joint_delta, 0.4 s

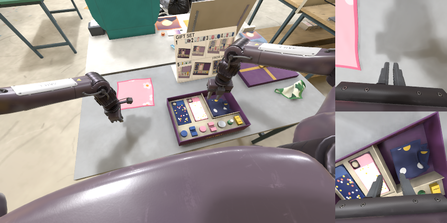R joints 96 64 -115 95 -69 1 -40, 464 -366 121, 0 0 -100, -32 -95 0, 39. L joints 88 30 -118 87 -61 -1 56, 491 160 56, 0 0 -100, -100 2 0, 9. Torso joints 820. Base. Head -14 60. Camera 121 -18 694, 48 -12 -87, -24 -97 0

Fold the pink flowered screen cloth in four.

R491397517501495505759504 L504476494435501536465521 T499 B500500500
